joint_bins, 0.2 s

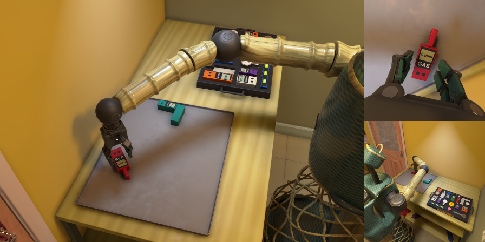R joints 95 -10 76 52 103 81 -79, 841 297 865, -1 0 -100, 65 76 0, 62. Torso joints 579. Base. Camera 326 936 1899, 26 -63 -73, -93 -38 0

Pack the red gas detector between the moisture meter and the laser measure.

126 128 127 128 127 126 128 141 128 128 128 128
